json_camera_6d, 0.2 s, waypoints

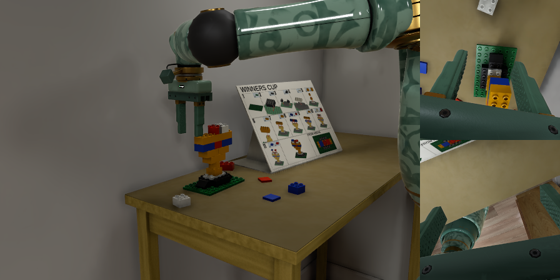R 534 -332 1341, 2 98 19, 81 -13 57, 110. L -49 -25 937, 1 98 19, -69 -14 71, 52. Base. Camera 1134, -2 -98 -19
{"right": {"position": [0.534, -0.332, 1.341], "rotation": [-0.581, -0.145, 0.801, 0.814, -0.129, 0.567], "gripper": 0.110}, "left": {"position": [-0.049, -0.025, 0.937], "rotation": [-0.721, 0.138, -0.679, -0.692, -0.136, 0.708], "gripper": 0.052}, "base": [0.000, 0.000, 0.000]}

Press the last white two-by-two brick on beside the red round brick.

{"right": {"position": [0.533, -0.331, 1.341], "rotation": [-0.580, -0.145, 0.801, 0.814, -0.129, 0.566], "gripper": 0.110}, "left": {"position": [-0.068, 0.011, 0.913], "rotation": [-0.721, 0.137, -0.679, -0.693, -0.135, 0.708], "gripper": 0.052}, "base": [0.000, 0.000, 0.000]}
